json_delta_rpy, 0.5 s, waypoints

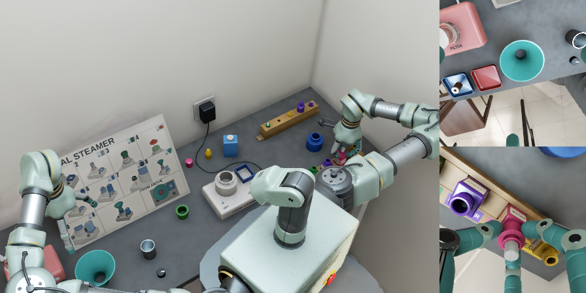R 202 -565 80, 0 0 -100, -15 -99 0, 24, tips 0 -21 146, 17 9 146, -18 11 147. L 515 286 284, 0 0 -100, 0 -100 0, 142, tips 0 82 147, 71 -41 147, -71 -41 147. Base. Camera -239 459 1378, 45 -45 -77, -72 -70 -2

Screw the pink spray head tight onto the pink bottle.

{"right": {"position": {"x": 0.7, "y": -0.2, "z": -0.4}, "rotation": {"roll": -0.2, "pitch": -0.3, "yaw": -45.3}, "grip": 0.06, "thumb": {"thumb_x": 0.0, "thumb_y": 8.0, "thumb_z": -3.0}, "index": {"index_x": -7.9, "index_y": -4.3, "index_z": -3.9}, "middle": {"middle_x": 9.2, "middle_y": -7.0, "middle_z": -4.0}}, "left": {"position": {"x": 0.1, "y": 0.1, "z": -0.1}}, "base": {"forward": 0.0, "left": -0.1, "turn_left": 0.0}}
